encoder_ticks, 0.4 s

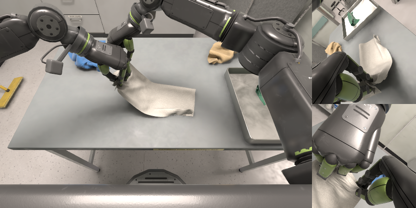R joints 87 7 -81 67 107 -65 -34, 498 115 957, -6 4 -100, -1 100 4, 0, tips 16 34 125, 25 48 125, 7 49 126, -10 43 56, -22 42 51. L joints 85 55 -81 115 105 -60 -31, 411 116 954, 7 -3 -100, -7 100 -3, 0, tips 14 -34 125, 25 -47 125, 7 -49 126, -10 -43 56, -22 -41 51. Torso joints 372. Base. Head 0 58. Camera 92 2 1326, 53 0 -85, 0 -100 0
3034,2126,1131,2808,3267,1306,1660,0,16,34,125,25,48,125,7,49,126,-10,43,56,-22,42,51,3018,2671,1130,3355,3241,1366,1695,0,14,-34,125,25,-47,125,7,-49,126,-10,-43,56,-22,-41,51,372,0,0,2048,2048,2708

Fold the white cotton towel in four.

3086,2164,1175,2838,3293,1240,1686,0,18,66,111,19,34,119,4,35,117,-11,44,55,-21,41,51,3087,2619,1172,3344,3275,1308,1772,0,18,-66,111,19,-34,119,4,-35,117,-10,-43,56,-21,-41,51,372,0,0,2048,2048,2708
